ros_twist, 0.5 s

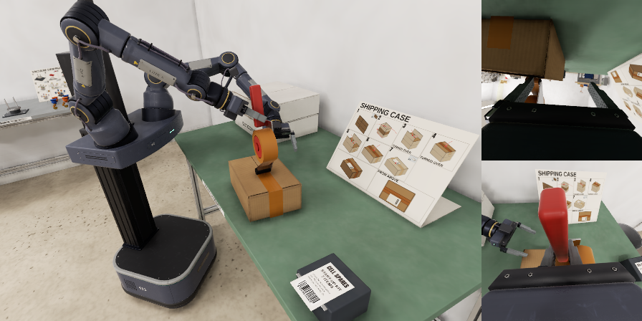R 650 -91 310, 72 40 -56, 58 -79 18, 22. L 672 74 116, 39 -81 -44, 89 45 -4, 110. Base. Camera 914 -899 621, -35 81 -48, 93 35 -9

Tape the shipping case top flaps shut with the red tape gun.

right_twist: {linear: {x: -0.092, y: 0.125, z: -0.010}, angular: {x: -0.31, y: -0.22, z: 0.00}}
right_gripper: {position: 0.000}
left_twist: {linear: {x: 0.000, y: 0.000, z: 0.000}, angular: {x: 0.00, y: 0.00, z: 0.00}}
left_gripper: {position: 0.110}
cmd_vel: {linear: {x: 0.000, y: 0.000}, angular: {z: 0.000}}
